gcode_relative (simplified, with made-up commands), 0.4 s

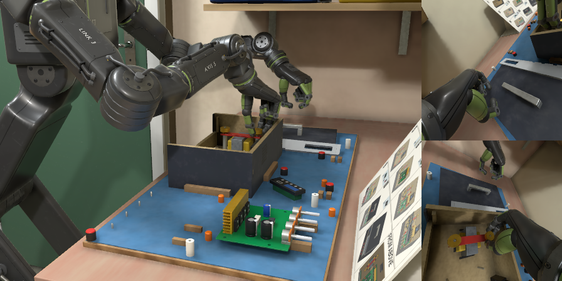R 476 0 90, -1 1 -100, 73 68 0, 16, tips 14 31 124, 24 61 125, 6 62 126, -10 40 60, -21 40 55. L 582 240 86, 13 -12 -98, -75 63 -17, 11, tips 18 -28 106, 18 -66 108, 6 -43 74, -10 -40 66, -22 -39 60. Base. Camera 500 -1087 390, -12 95 -29, 99 12 -1

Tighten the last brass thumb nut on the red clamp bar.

T1 G91 G1 X0.6 Y-0.7 Z1.0 A0.1 B-0.2 C-3.8 S0.8
T1 M100 (thumb) 1.4 0.6 0.2
T1 M100 (ring) 0.2 1.2 -2.5
T1 M100 (little) -1.0 1.5 -2.9
T2 G91 G1 X0.0 Y0.0 Z0.0 A0.0 B0.0 C0.0 S11.4
